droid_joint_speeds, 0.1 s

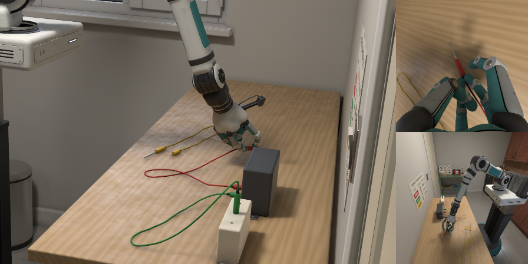R joints -14 58 100 109 23 38, 647 239 55, 36 46 -81, -50 -63 -59, 20, tips 0 28 100, 33 -11 147, 9 9 148, -9 9 149, -33 -11 147. Torso joints 857. Camera 904 -1525 658, -21 93 -31, 97 24 6

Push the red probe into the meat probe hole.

[-0.02, -0.09, 0.11, 0.04, -0.02, -0.25, 0.97, 0.000, 0.000, 0.000, 0.000, 0.000, 0.000, 0.000, 0.000, 0.000, 0.000, 0.000, 0.000, 0.000, 0.000, 0.000, 0.002]
